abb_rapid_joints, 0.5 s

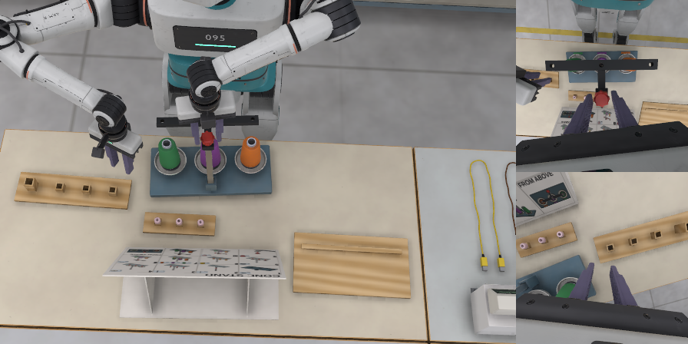R joints 114 58 -120 128 -91 75 -87, 373 -244 130, 8 -4 -100, -43 -90 0, 36. L joints 142 7 -117 96 -38 73 80, 369 -6 311, 0 0 -100, -21 98 0, 42. Torso joints 355. Base. Camera 1084 93 1677, -42 2 -91, -4 100 4
T_ROB_R: MoveAbsJ [113.6,57.6,-119.5,128.2,-91.0,75.4,-86.6], vmax, fine, tool0;
T_ROB_R: g_MoveTo 35.6;
T_ROB_L: MoveAbsJ [142.2,7.0,-117.4,96.3,-37.9,73.4,80.3], vmax, fine, tool0;
T_ROB_L: g_MoveTo 41.7;
Set_torso [354.8];
Set_base [0.0,0.0,0.0];

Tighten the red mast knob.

T_ROB_L: MoveAbsJ [142.2,6.8,-117.4,96.0,-37.8,73.5,80.7], vmax, fine, tool0;
T_ROB_L: g_MoveTo 23.8;
Set_base [-0.1,0.0,0.0];
